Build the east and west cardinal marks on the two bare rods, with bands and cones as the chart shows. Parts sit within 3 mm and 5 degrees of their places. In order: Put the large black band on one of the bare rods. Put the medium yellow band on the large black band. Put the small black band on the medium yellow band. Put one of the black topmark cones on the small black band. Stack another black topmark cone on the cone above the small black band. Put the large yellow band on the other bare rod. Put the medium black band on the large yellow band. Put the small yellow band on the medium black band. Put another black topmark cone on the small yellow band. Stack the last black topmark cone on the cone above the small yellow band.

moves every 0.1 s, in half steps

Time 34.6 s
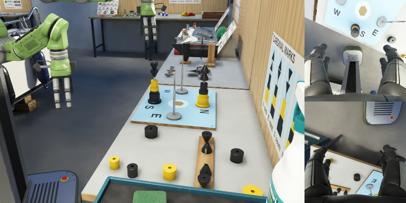C523 R420595484500600500479500598126t518426647i518574647m482574647r482426647e354557517 L495556581500600500521500402126t518574647i518426647m482426647r482574647e420508595

R498498502 L496498502
R501500506t500506500i500494500m500494500r500506500 L487500513500498500500
R507504513500500498500t500512500i500489500m500489500r500511500 L469504529500496500500
R514508518500500496500t500511500i500489500m500489500r500511500e502506496 L450516551500492500500
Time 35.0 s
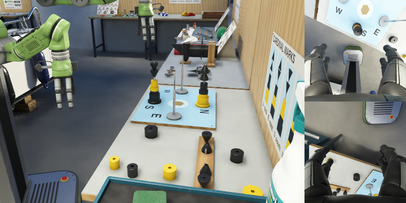C523 R421596485500600500479500598114t518435647i518565647m482565647r482435647e355558517 L491557585500600500523500403126t518574647i518426647m482426647r482574647e418512597

R522510520500500496500t500509499i500490499m500490499r500510499e507508495 L440526568500486500500
R530512523501498494500t500506500i500489500m500489500r500511500e513514491 L437536580500482500500
R538516524501498492500t500505500i500489500m500489500r500511500e517520490 L441546584500480502500e447546543
R544518525501500492500t500505500i500490500m500490500r500510500e519518490 L447552585500478504500e449536541
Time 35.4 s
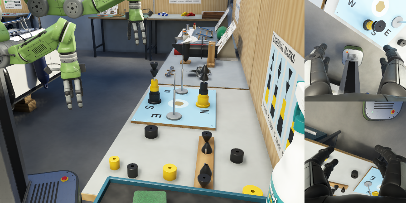C523 R429599490504600501479500598093t518443647i518552647m482552647r482448647e357560515 L479566602501600500535499407126t518574647i518426647m482426647r482574647e406525605

R545518527501500492500t500507500i500496500m500496500r500504500 L451554585500476502500e454536539
R543518529503498492500t500508500i500497500m500497500r500503500e511512495 L453554585502476502500e458546538
R543516531503498492500t500501500i500493500m500493500r500507500e517512494 L453552583502474502500e480524520
R539514534503500492500t500510500i500476498m500476498r500524498 L449552583500474502500
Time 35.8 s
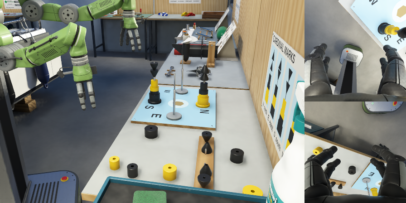C523 R439603497509600502478500598079t518450647i518545647m482545647r482455647e361563513 L469577620500600500552500415126t518574647i518426647m482426647r482574647e396534613

R536512540501500490500t500501500i500500499m500500499r500500499 L445550585500474500500
R532510544501500490500t500501500i500507500m500507500r500493500 L443546584502474500500
R529510545503500490500 L439542582502476500500
R527510547503498490500 L435538580500476500500
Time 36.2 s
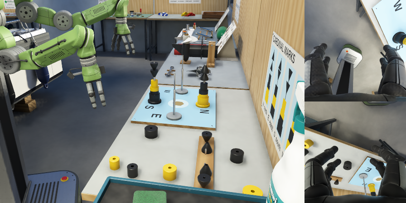C523 R446606506515599503478500597078t518452647i518547647m482547647r482453647e363566513 L456587638501600500567499426126t518574647i518426647m482426647r482574647e384542620

R525508551503498490500 L433534579500474502500
R521506552503500490500 L429530579502474502500
R517508552503500490500 L427526577502476500500
R515508552503498490500 L426522575500476500500
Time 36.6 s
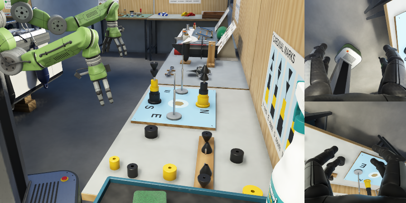C523 R451608516520598504477500597079t518452647i518547647m482547647r482453647e363567513 L443593653501600500579499439126t518574647i518426647m482426647r482574647e373548624

R510510553503498490500 L422520574500476502500
R508512555503500490500 L420518574502476502500
R508512555503500490500 L420516572502476502500
R506512553503498490500 L420514572502476500500
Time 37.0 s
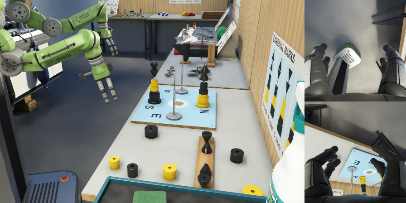C523 R453611529527596506477500597079t518452647i518547647m482547647r482453647e362568514 L426597669500600499589499454126t518574647i518426647m482426647r482574647e364551626

R506512555503498490500 L418512570502476500500
R504512555503500490500 L416510568500476502500
R504512553503500490500 L414508567500476502500
R506510553503498490500e498500500 L414506567502476502500e480520516
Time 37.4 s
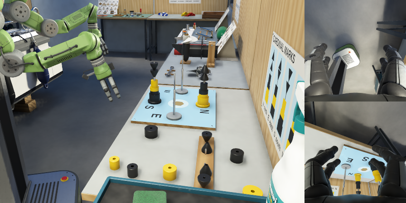C523 R455614542534594508476501597079t518452647i518547647m482547647r482453647e362569514 L406600686501600499596499473126t518574647i518426647m482426647r482574647e357552628

R506510555503498490500 L412504567502478502500
R504510553503500492500 L413500565502476500500
R505512551503500492500 L411498563502476502500
R505508545503498494500 L411494561502476502500
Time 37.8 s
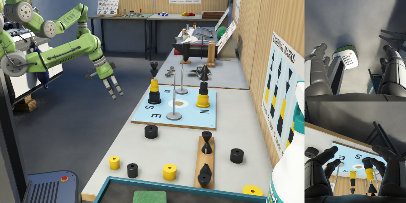C523 R457616554539592509476501597079t518452647i518547647m482547647r482453647e363569514 L387600700500600500600500491126t518574647i518426647m482426647r482574647e353555632

R504508537502498496500 L411490559502476502500
R503506528 L407488557500476500500
R502504520502500498500 L406484554500474500500
R501500510 L406476548502474502500
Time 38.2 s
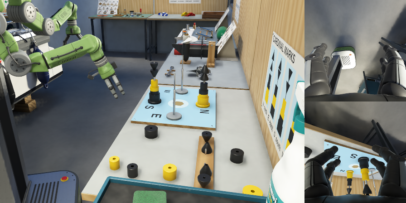C523 R458617560541591510476500597079t518452647i518547647m482547647r482453647e366570516 L367598712501600499600499510126t518574647i518426647m482426647r482574647e349553639

L407466542502474502500
R498500498 L406456532502474502500
R498500498 L407446524502472502500
L416438511500474500500
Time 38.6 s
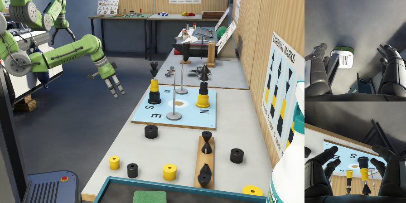C523 R458618560541591510475500597079t518452647i518547647m482547647r482453647e366570516 L349590719500600500596500527126t518574647i518426647m482426647r482574647e343548645

Re500498500 L424428500500476500500e477446508
Re502498500 L441434492500480502500e482440496
Re500500500 L459448488500486502500e489450493
L479468488500492502500e494472497
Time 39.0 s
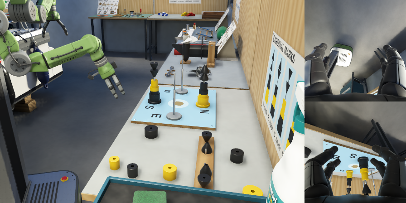C523 R458617560541591510475500597079t518452647i518547647m482547647r482453647e366569516 L335576718500600501591500542126t518574647i518426647m482426647r482574647e339537644

L493486493e498488500
L498498498e500496504
Le500498502
hold
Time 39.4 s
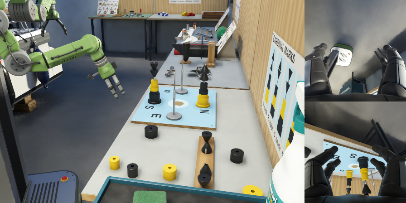C523 R458617560541591510475500597079t518452647i518547647m482547647r482453647e366569516 L335575718500600500590500543126t518574647i518426647m482426647r482574647e339535644

hold
hold
R498498496 L498496496
R499498494 L497496494
hold
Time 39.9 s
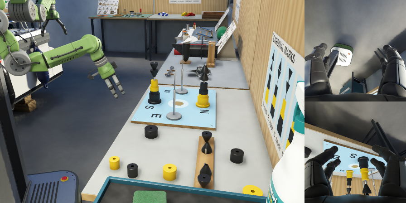C523 R458617560541591510475500597079t518452647i518547647m482547647r482453647e366569516 L335575717500600500591500543126t518574647i518426647m482426647r482574647e339535644

hold
hold
B503499496
B512497485
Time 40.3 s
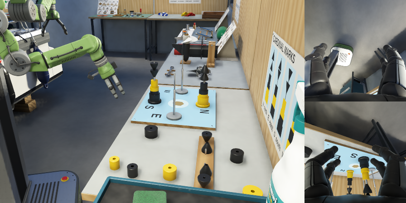C523 R458617559541591510476500597079t518452647i518547647m482547647r482453647e366569516 L337575717500600500591500542126t518574647i518426647m482426647r482574647e340535644

B524493469
R506504497 L510496497500500500500 B535489453
B543487442
B548485435
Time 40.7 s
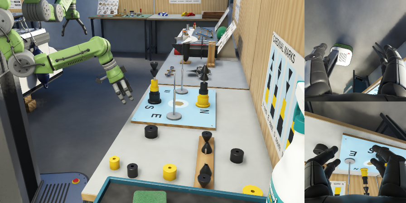C523 R474617538542591504491500600079t518452647i518547647m482547647r482453647e375569510 L377574713500600500596500528126t518574647i518426647m482426647r482574647e365535640

B550484433
B548484436
B542486444
B532490455
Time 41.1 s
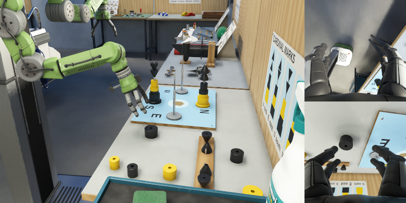C523 R489618509541591496509500600079t518452647i518547647m482547647r482453647e385569500 L426575699500600500599500510126t518574647i518426647m482426647r482574647e401535629

L488498501 B521494470
B510497486
hold
hold
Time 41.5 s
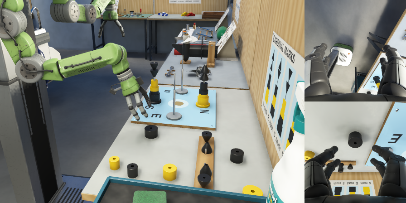C523 R490617503542591495513500599079t518452647i518547647m482547647r482453647e388569496 L434575695500600500600500506126t518574647i518426647m482426647r482574647e411535625

hold
hold
hold
hold
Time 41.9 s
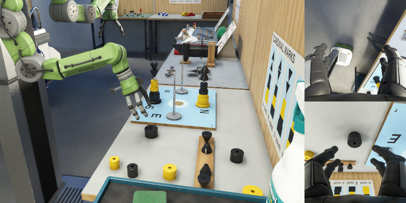C523 R490617504542591495513500599079t518452647i518547647m482547647r482453647e388569497 L434575695500600500600500506126t518574647i518426647m482426647r482574647e411535625

hold
hold
hold
R496502500 L496502500
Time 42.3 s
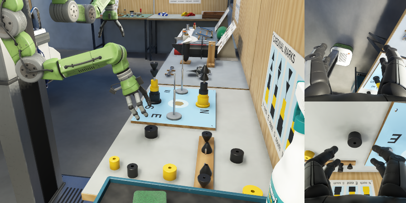C523 R490617504542591494513500599079t518452647i518547647m482547647r482453647e388569496 L434575695500600500600500506126t518574647i518426647m482426647r482574647e411535625

R498516498e502516500 L498514498e500516500
R500530496e502532500 L500528496e500532500
R500536498e500540500 L500534496e500538500
R500528498e500532500 L498528498e500530500
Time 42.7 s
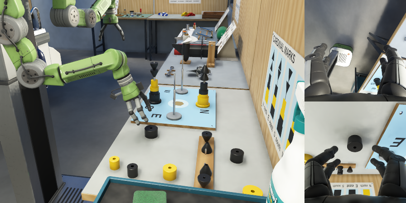C523 R490624504542591495513500599079t518452647i518547647m482547647r482453647e388574496 L435581695500600500600500506126t518574647i518426647m482426647r482574647e411541625

R498514500
L496502500
hold
R496500498
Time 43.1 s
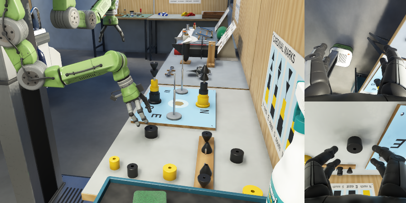C523 R490625504542591494513500599079t518452647i518547647m482547647r482453647e388576496 L434582695500600500600500506126t518574647i518426647m482426647r482574647e411542625

hold
R500502498t500502500i500498500m500498500r500502500
R509516495t500504500i500494500m500494500r500506500
R517532492t500502500i500498500m500498500r500502500
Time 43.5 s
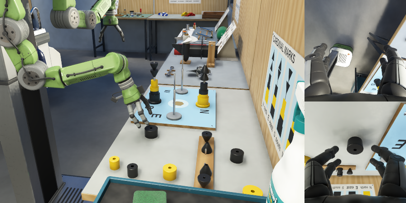C523 R492627503541591494513500599074t518455647i518544647m482544647r482456647e389576497 L434582695500600500600500506126t518574647i518426647m482426647r482574647e411542625

R515548494t500505500i500493500m500493500r500507500
R506560497t500499500i500502500m500502500r500499500
R500554498t500499500i500502500m500502500r500498500
R496540498
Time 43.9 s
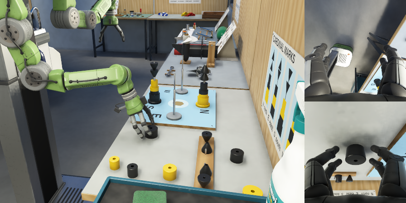C523 R494639503541591494513500599074t518455647i518544647m482544647r482456647e391577497 L434582695500600500600500506126t518574647i518426647m482426647r482574647e411542625

R498520498
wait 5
R498498500
hold
hold
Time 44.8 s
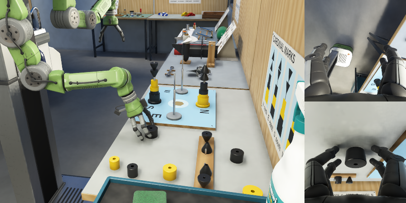C523 R494641503542591495513500599074t518455647i518545647m482545647r482455647e391577497 L434582695500600500600500506126t518574647i518426647m482426647r482574647e411542625

R498500500t500502500i500498500m500498500r500502500
Rt500508500i500492500m500492500r500508500
Rt500512500i500488500m500488500r500512500
Rt500512500i500488500m500488500r500512500
Rt500506499i500490499m500490499r500510499
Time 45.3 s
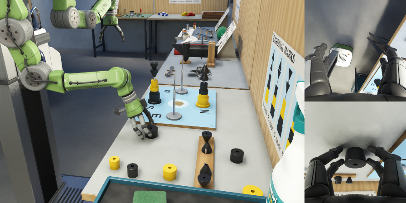C523 R494641503542591495513500599057t518464647i518537647m482537647r482463647e391577497 L434582695500600500600500506126t518574647i518426647m482426647r482574647e411542625

Rt500501500i500499500m500499500r500501500
R498496498t500504499i500496499m500495499r500505499
R500474500t500513497i500483496m500481496r500519496
R502450502t500521494i500471491m500469491r500531491
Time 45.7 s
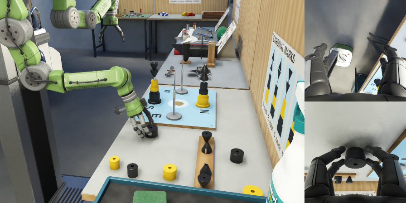C523 R494639503542591495513500599038t518473646i518527645m482533646r482467646e391577497 L434582695500600500600500506126t518574647i518426647m482426647r482574647e411542625

R505434509500498498500t500497501i500504501m500498500r500502500
R510432515500496500500t500489503m500498500r500502500
R509454511
Rr500504500
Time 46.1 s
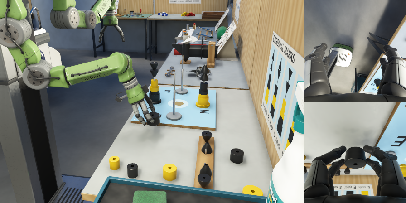C523 R495626505542591495511500599041t518471646i518528646m482533647r482467647e393576497 L434582695500600500600500506126t518574647i518426647m482426647r482574647e411542625

Rm500496500r500505500
Rm500495499
Rr500506499
R498492502m500494499r500506499
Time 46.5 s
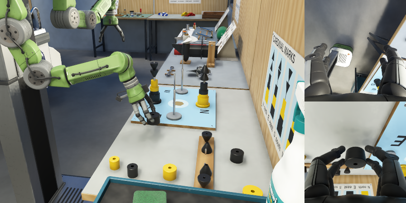C523 R496626505542591495511500599045t518470647i518530646m482533647r482467647e394576497 L434582695500600500600500506126t518574647i518426647m482426647r482574647e411542625

R507470511500498498500m500494499
R518444522500496498500m500493499r500507498
R525424531500494500500
R528412535500494500500m500492499r500508498
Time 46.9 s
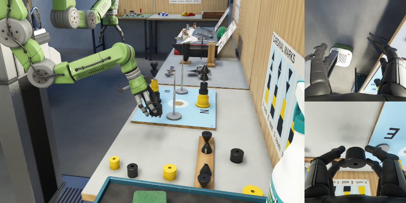C523 R499616510543590496508500600045t518470647i518530646m482533647r482467647e398574498 L434582695500600500600500506126t518574647i518426647m482426647r482574647e411542625

R528410537500494500500
R526408535502494500500m500491499r500508498
R526408535502494502500r500509498
R526408535500494502500
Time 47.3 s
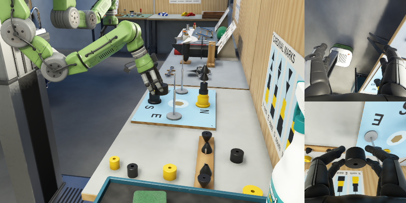C523 R506596518542591499504500600045t518470647i518530646m482533647r482468646e410569502 L434582695500600500600500506126t518574647i518426647m482426647r482574647e411542625

R530410539500494500500m500490498
R534420544500494500500m500489498r500510498
R538442554500492500500
R542466559500492500500m500489498r500511499
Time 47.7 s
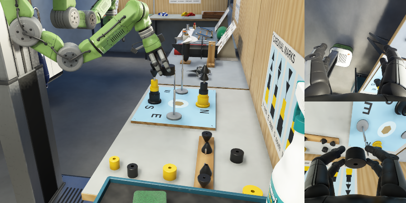C523 R513580528542591500499500600045t518470647i518530646m482533647r482468646e423561508 L434582695500600500600500506126t518574647i518426647m482426647r482574647e411542625

R537490552500494500500m500488498
R526504539502494498500
R512508521r500512498
Rm500487497
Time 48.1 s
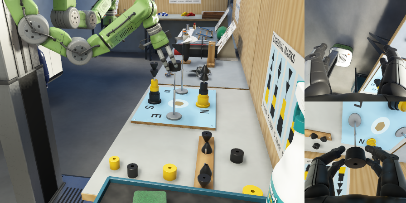C523 R520580538542591502495500600045t518470647i518530646m482532647r482467647e429558512 L435582695500600500600500506126t518574647i518426647m482426647r482574647e411542625

hold
Rr500513497
Rm500487497
Rm500486497r500514497
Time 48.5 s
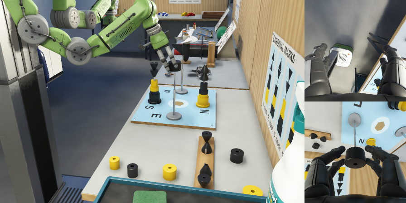C523 R520580538542591503495500600045t518470647i518530646m482532647r482467647e428558512 L434582695500600500600500506126t518574647i518426647m482426647r482574647e411542625

R498500500498500502500
R498504500497500506500
R498510500497500508500r500515496
R498518498m500485496
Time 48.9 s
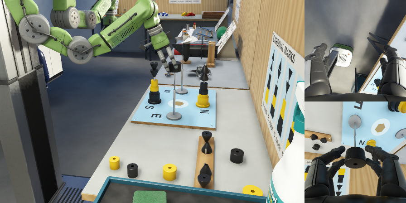C523 R520581538540592501495501600045t518470647i518530646m482532647r482468647e430557513 L434582695500600500600500506126t518574647i518426647m482426647r482574647e411542625

R498528498
R498538498r500515496
R496548498m500484496r500516496
R496556498
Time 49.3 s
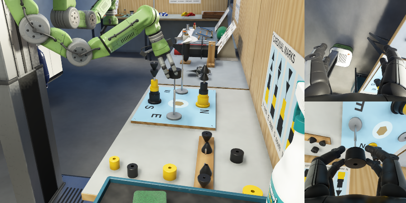C523 R520589538538592501495501600045t518470647i518530646m482532647r482468647e428559512 L434582695500600500600500506126t518574647i518426647m482426647r482574647e411542625

R498562498
R498564500r500517496
R498568500m500483496
R496574498
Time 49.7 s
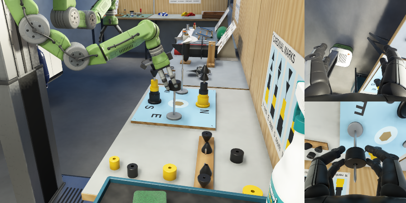C523 R520604538538592500495502600045t518470647i518530646m482532647r482468647e425563511 L434582695500600500600500506126t518574647i518426647m482426647r482574647e411542625

R496580498r500518496
R496588498
R498588498m500482496
R498580498r500519495
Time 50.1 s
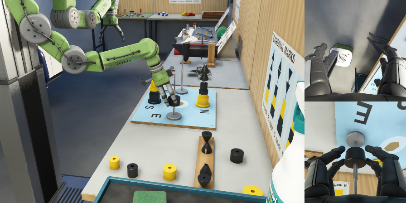C523 R520621538538593500495502600045t518470647i518530646m482532647r482468647e423566510 L434582695500600500600500506126t518574647i518426647m482426647r482574647e411542625

R498564500
R496546500
R498524500m500481496r500520495
hold
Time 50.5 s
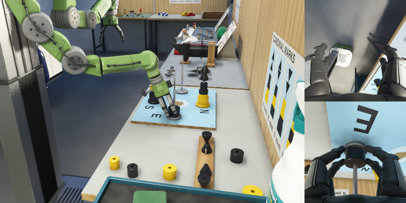C523 R520634538538592500495502600045t518470647i518530646m482532647r482468647e424566511 L434582695500600500600500506126t518574647i518426647m482426647r482574647e411542625

R498500498
hold
Rm500480495r500521495
Rt500494500i500506500m500486497r500515496
Rt500488500i500512500m500493498r500508498
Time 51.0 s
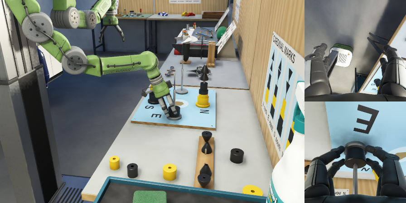C523 R520634538539592501495501600051t518467647i518533646m482532647r482468647e424566511 L434582695500600500600500506126t518574647i518426647m482426647r482574647e411542625

Rt500484500i500516500m500501499r500500499
Rt500486500i500514500m500506500r500495500
Ri500509500m500509500r500492500
Rm500511500r500490500
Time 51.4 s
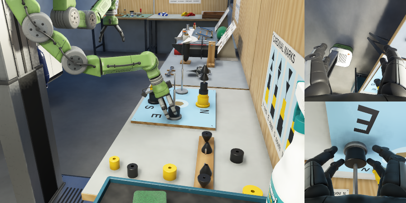C523 R520634538539592501495501600082t518451647i518548647m482539646r482462646e424566511 L434582695500600500600500506126t518574647i518426647m482426647r482574647e411542625

Rm500511500r500488500
Rm500509500r500490500
hold
hold
